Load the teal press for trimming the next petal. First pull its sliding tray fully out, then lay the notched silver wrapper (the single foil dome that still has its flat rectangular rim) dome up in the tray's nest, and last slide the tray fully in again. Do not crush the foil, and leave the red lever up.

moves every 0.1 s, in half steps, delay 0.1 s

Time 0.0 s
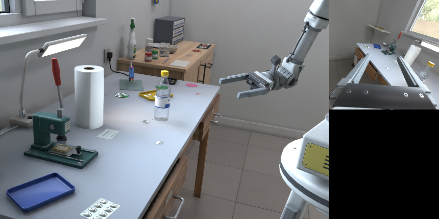C521 R553576506414507450450479584080e623493508

hold
Re522506500
Re558516497
Re584526495
Re592534491
Re591540487
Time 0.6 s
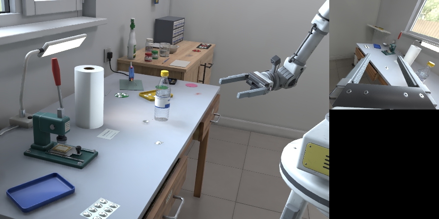C521 R553576506414507450450479584080e632496508

Re589548486
Re586554482
Re578558482
Re575564478
Re569570477
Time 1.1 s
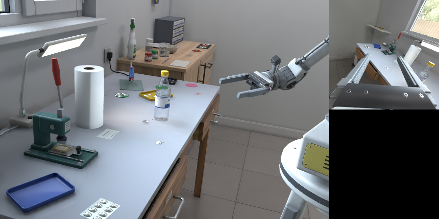C521 R553576506414507450450478584080e654508504

Re561572477
Re553574476
Re550580473
Re546584471
hold
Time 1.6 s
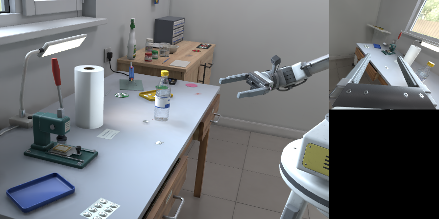C521 R553576506414507450450478584080e668526499

hold
hold
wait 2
R486504492500504498500
R470508481499508494500
R445516467498516488500
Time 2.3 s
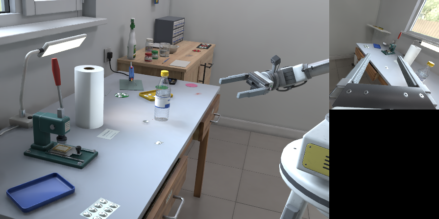C521 R553576506413507451450479584080e672532496

R427520459497522484500
R414524453495526483500
R409526450494528481500
R405528450494528481500
R403528449497528482500e466566523
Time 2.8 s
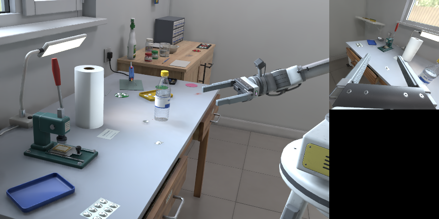C521 R535581496407517466464487592080e668532499

R403530451497528482500e450582526
R405526457495530485500e416526550
R394528456495532485500
R389526447494530487500
R405532457495528485500
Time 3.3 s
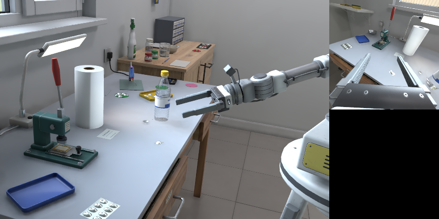C521 R511588484405530487485494599080e650541509

R403534457495526485500
R403534459497526484500
R403534461497526484500
R403534461497526484500
R404532463495526487500
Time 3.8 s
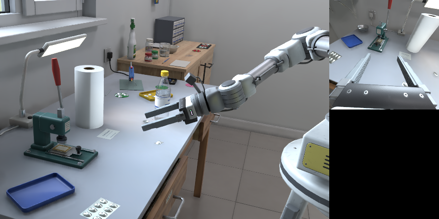C521 R487596473409542507507499600080e608539517

R403532461495524487500
R406532462496522489500
R415528469498520490500
R428526475498516490500
R450516481499512494500
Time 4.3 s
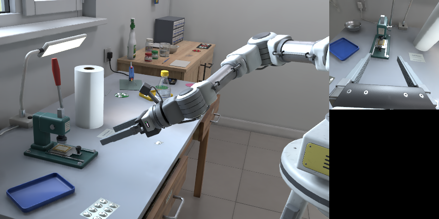C521 R464604464417551522526500597080e574544507

R467512486499508496500
R484506493500504498500
hold
hold
hold
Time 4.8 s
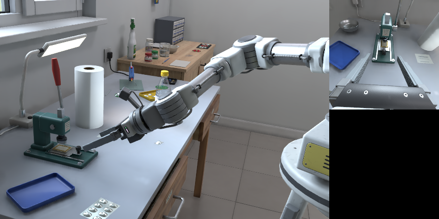C521 R457607461421555527532500595080e564546501

R489506504500500500460
R477514508500500500460
R462526513498500500462
R456530514
R454532517
R460526514
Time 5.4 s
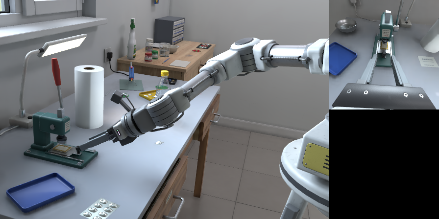C521 R450611463421555527532500595038e561548499

R470520512
R479514506
R491508504
R496504501
hold
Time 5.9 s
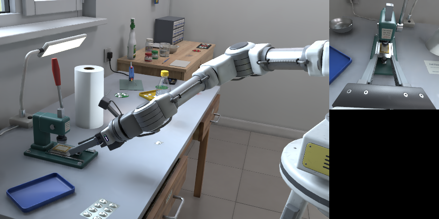C521 R443616465421555527532500595038e558551496

R500500500500500500471
hold
hold
hold
hold
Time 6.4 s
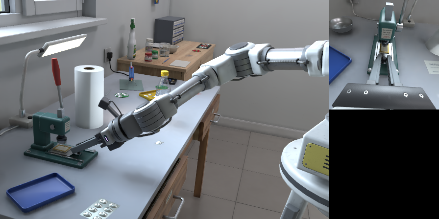C521 R443616465421555527532500595016e558551496

hold
R502500498
R515500493
R532500488
R555500480
R567500476
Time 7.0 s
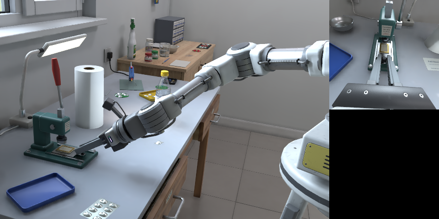C521 R447616464421555527532500595015e559551497

R567500476
R553500480
R538500485500498500500
R524500489
R513500494
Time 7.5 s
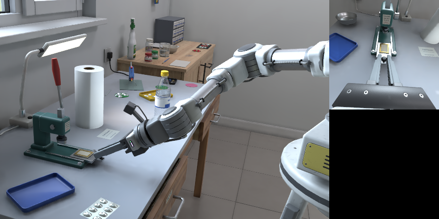C521 R460616460421554527532500595015e566552501

hold
hold
R504500499500498500529
R502498500
R506486499500496500500
R512470498500494500500
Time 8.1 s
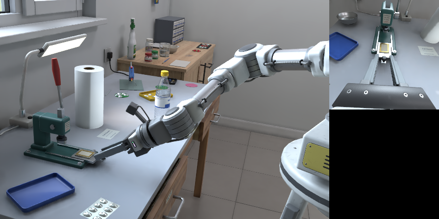C521 R461616459420554526532500595038e566552502

R526450499500490498500
R538442505500482498500
R545452522500474498500
R546474540500466498500
R546490552500462498500
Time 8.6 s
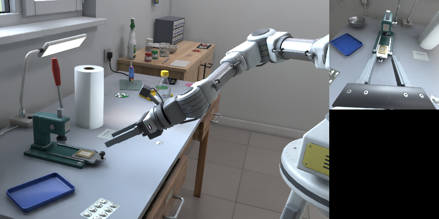C521 R469605462418555515518500598044e575541509

R547498558500460498500
R549502558499460496500
R550504560499460496500
R549504558500460498500
R549504558500458498500
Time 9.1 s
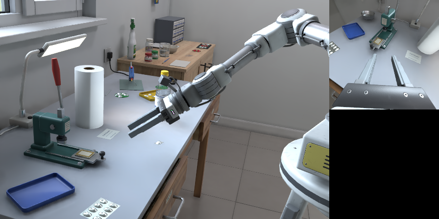C521 R481605476419557487484500599044e598526516

R551502558502458498500
R552500560502458498500
R551502558501460496500
R551504558499460496500
R549512554500460498500
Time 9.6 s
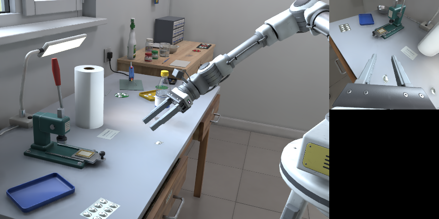C521 R493605491429559461452499588044e606516516

R546522549500460498500
R534536532502464498500
R524544520502470498500
R511544506500478500500
R506536501500486500500
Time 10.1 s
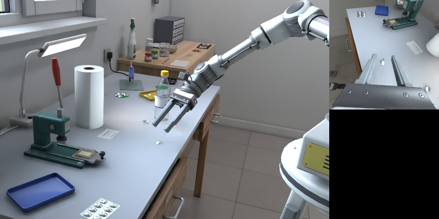C521 R502611500443560444430500571044e602520516

R502520498500492500500
Re498508500
hold
R500500500
hold
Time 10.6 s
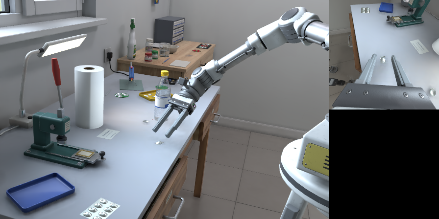C521 R502616500447560440425500566044e600525516

hold
R497510494500500500483
R492520487
R491526485500498500500
R494522489
R497514494
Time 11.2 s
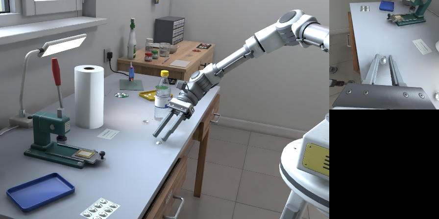C521 R501620498448560440424500565027e598528516

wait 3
R500500500
R500502500
R500504500
R500506500
R500506500
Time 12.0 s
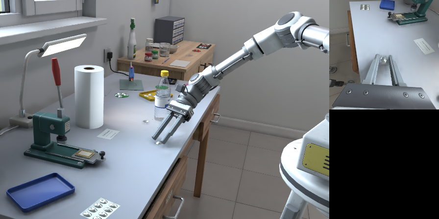C521 R501621498448560439424500565027e597529516

hold
R500504500
R500504500
R500500500
hold
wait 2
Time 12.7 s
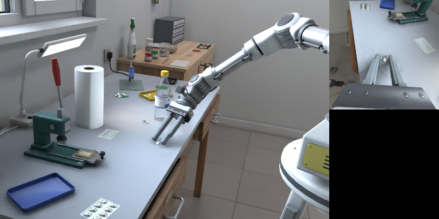C521 R501622498448560439424500565027e597530516

hold
hold
hold
hold
R500502500500500500489
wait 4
R498500500
R498496500
R500492500
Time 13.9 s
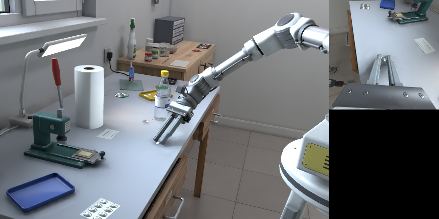C521 R501622498448560439424500565017e597530516

R500488500
R500488500
R500488500
hold
hold
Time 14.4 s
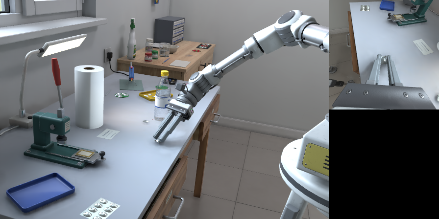C521 R501620498448560440424500565017e598528516

hold
R500484498500502500500
R498464498500506498500
R489442494500514498500
R477436484500522500500
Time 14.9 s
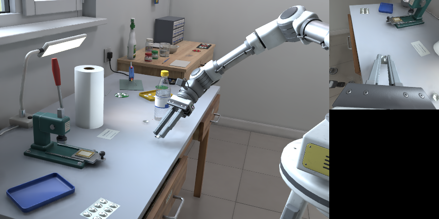C521 R501616498447560440425500567017e598525516

R462446470500530500500
R452466458500538500500
R444482449500540500500
R444492449500542500500
R442496450500542500500
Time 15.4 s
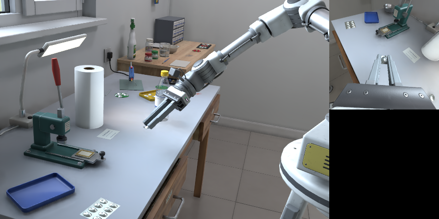C521 R490605489432561458448500585017e600513515

R442498452500542500500
R442496452500540502500
R444496451500542502500e455536496
R446498451500542500500e444534492
R444496451500542500500
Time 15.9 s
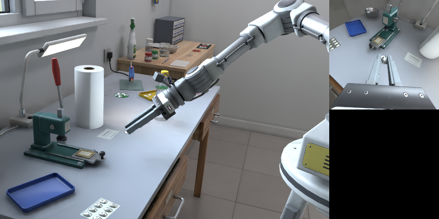C521 R476604476422560485481500598017e593518514

R447496453500542500500
R447496453502542500500
R447502455502542500500
R446508459502540500500
R448524473500536500500
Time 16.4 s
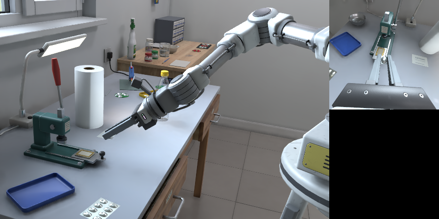C521 R463604464422561512516500599017e573527508

R453538486500530500500
R463542499500520502500
R476532502502510502500
R489516504
R496506501500502500500
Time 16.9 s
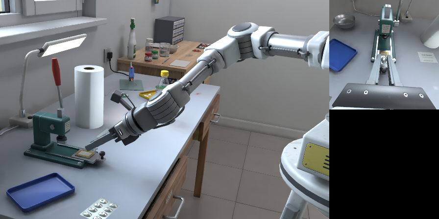C521 R454612462425560527534500594017e558537498

hold
hold
R491504506
R483508509500502500500
R479512510
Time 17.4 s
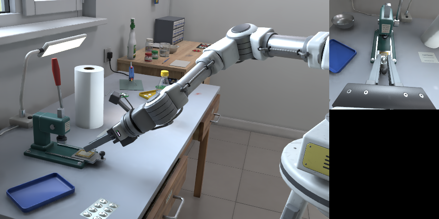C521 R452613462425560528535500594017e557538498

R483512505500502500500
R489512504
R494512501
R498508502
R500504500500500500515
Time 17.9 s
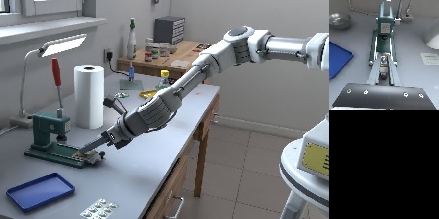C521 R449616464426560529536500593017e555540496

R500500500
hold
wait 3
R504488499
R509480496500500502503
R521484494503500506500
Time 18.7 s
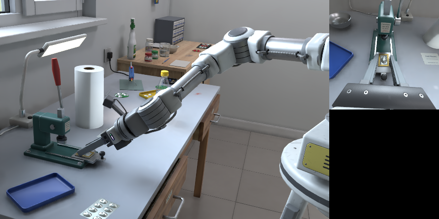C521 R450615463426560528536500593032e555540496

R535500490503500508500
R542512486503500508500
R542514486501500508500
R535512490
R527508491
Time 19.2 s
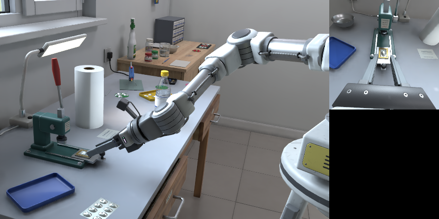C521 R456615461423556530536500593035e559542499

R515506493
hold
hold
R500500500502500500477
hold
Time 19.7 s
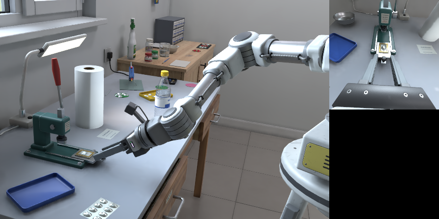C521 R461616460422555530536501593035e561544500

hold
hold
R496498503
R487500506500500500496
R474500511
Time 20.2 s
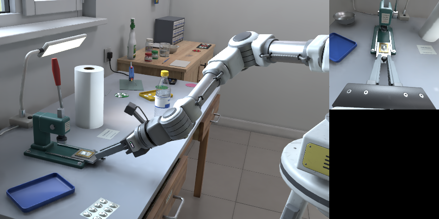C521 R461616460422555530536500593015e560544499

R458500516
R447500520
R443500521
R445500520
R458500516
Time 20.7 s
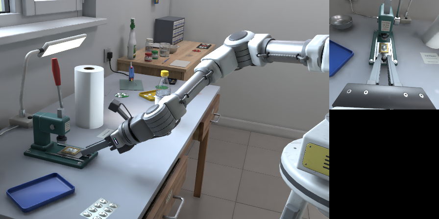C521 R449616463422555530536500593015e556543496

R470500512
R481500508
R485500507
hold
hold
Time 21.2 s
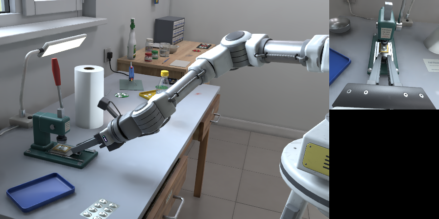C521 R444616465422555530536500593016e553543494

R496500503500502502525
R500498502
R512490498
R526480489
R543460482
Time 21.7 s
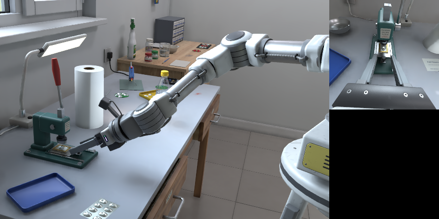C521 R445615465422554531536500593040e554543494

R553444478500500500540
R553432478
R543434482
R530446488
R521462492
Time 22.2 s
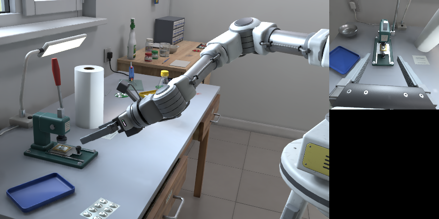C521 R456601461422554530536500593080e559534499

R509480496
R504492497
hold
hold
hold
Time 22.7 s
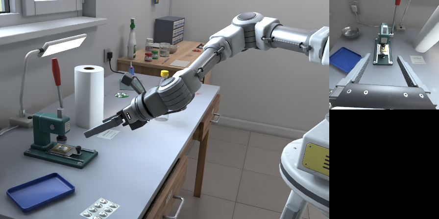C521 R458597460422554530536500593080e560530500

hold
hold
hold
hold
hold
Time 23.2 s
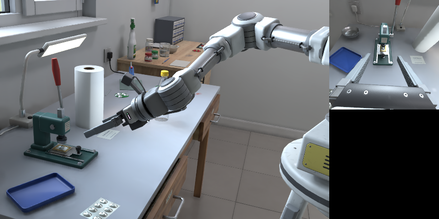C521 R458597460422554530536500593080e560530500

done
